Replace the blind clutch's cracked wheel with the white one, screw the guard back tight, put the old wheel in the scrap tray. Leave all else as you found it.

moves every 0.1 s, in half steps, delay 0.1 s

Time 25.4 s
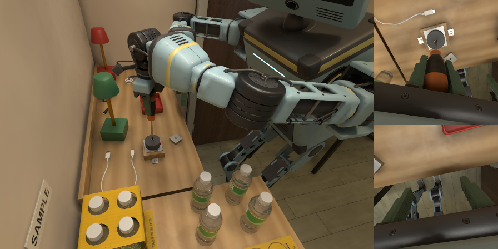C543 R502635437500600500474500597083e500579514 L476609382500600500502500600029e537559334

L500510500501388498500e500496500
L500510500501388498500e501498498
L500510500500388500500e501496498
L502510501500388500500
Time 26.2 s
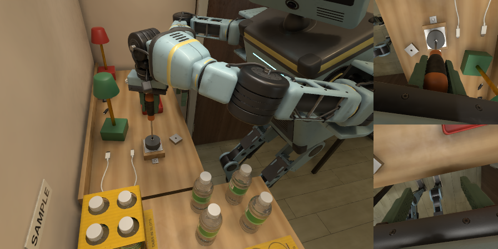C543 R502635437500600500474500597083e500579514 L477609382500600500400500493029e538556334

L502510501500476500500e502500496
L500510500
hold
L500508500501504498500
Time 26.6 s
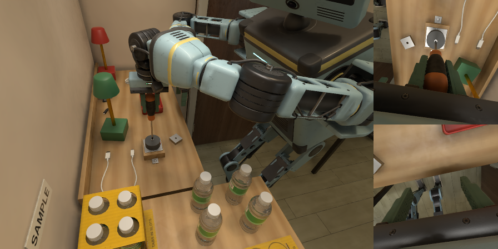C543 R502635437500600500474500597083e500579514 L477609382500600500401500483029e538555334

L500494500500528500500
L500482500500556500500
L500480500500584500500
L499492502500604500500e498504504
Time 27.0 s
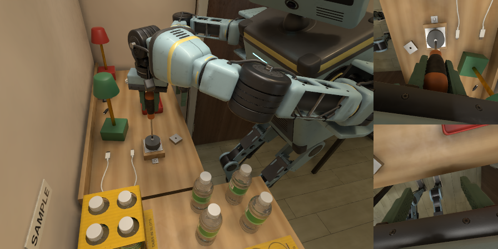C543 R502635437500600500474500597083e500579514 L477607382500600500401500513029e538555334

L497500501500612500500e498504504
L498500499500614500500
L500500500500614500500
L499500502500614500500e498504504
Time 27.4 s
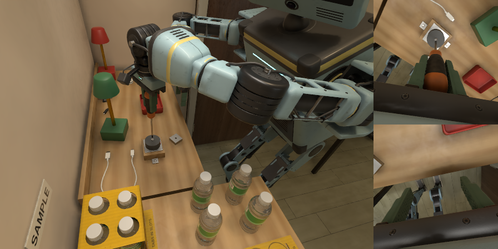C543 R502635437500600500474500597083e500579514 L477607382500600500444500583029e537557334

L499500502500614500500
L499500502500614500500
L500500500500614500500e500504500
L500500500502614501500
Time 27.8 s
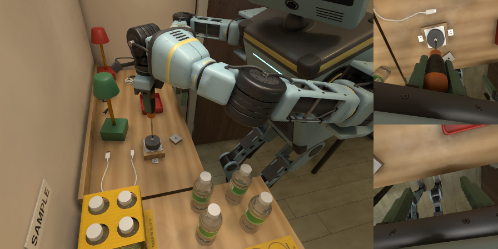C543 R502635437500600500474500597083e500579514 L476607382501600500538500593029e537558335

L501498503501614503500
L502500501499614502500e497504501
L502500501500614500500
L502500501500614500500
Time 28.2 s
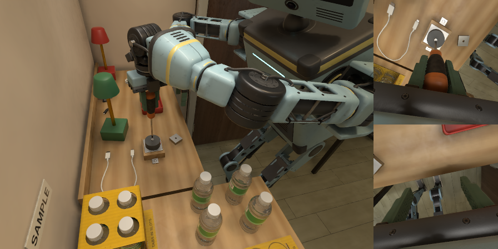C543 R502635437500600500474500597083e500579514 L477606383500600500595500531029e537560334

L502502501500614500500e500502500
L500500500499614502500
L500498500499614502500
L503500499500614500500e502504496
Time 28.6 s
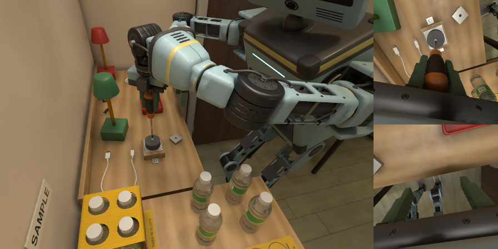C543 R502635437500600500474500597083e500579514 L477606383500600500585500448029e537561334

L501500498500614500500
L501500498502614501500
L500506500500614500500e501504498
L500510500500606500500
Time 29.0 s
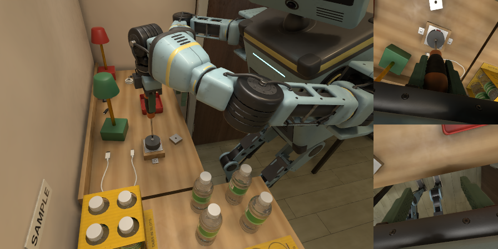C543 R502635437500600500474500597083e500579514 L477607382500600500515500401029e537562334

L500510500500566500500
L500512500
L500512500500492500500
L500512500500472500500
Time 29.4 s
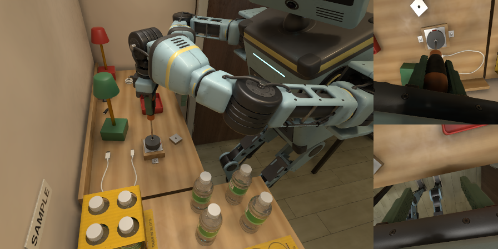C543 R502635437500600500474500597083e500579514 L477609382500600500487500401029e536563334

L500512500500448500500e502500496
L500512500501428498500e501500498
L498510499501408498500e501504498
L499510502501394498500e500502500
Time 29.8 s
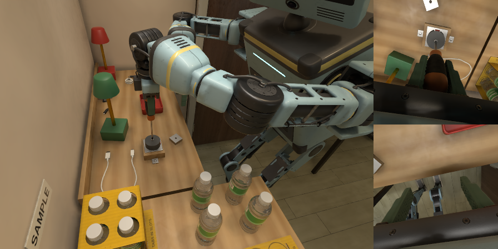C543 R502635437500600500474500597083e500579514 L477609382500600500539500408029e537563334

L499510502501390498500e500498500
L499510502501388498500
L499510502501388498500
L497510501501388498500
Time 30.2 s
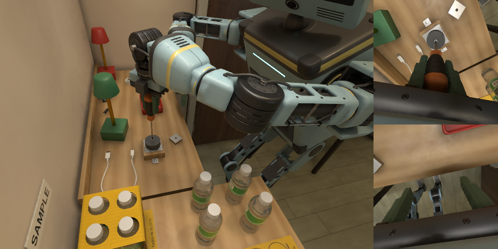C543 R502635437500600500474500597083e500579514 L477609383499600500591501458029e537562334

L498510499501388498500e500498500
L498510499501388498500
L500510500501388498500
L500510500501388498500
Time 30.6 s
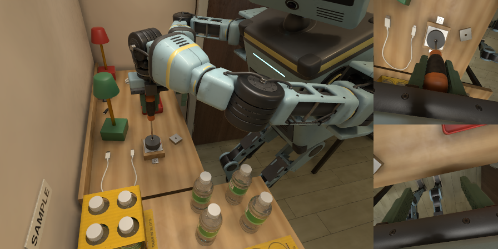C543 R502635437500600500474500597083e500579514 L477609382500600500588500548029e537561334

L498510499501388498500e500498500
L498510499501388498500e499496502
L500510500501388498500e501498498
L500510500500388500500e502498496
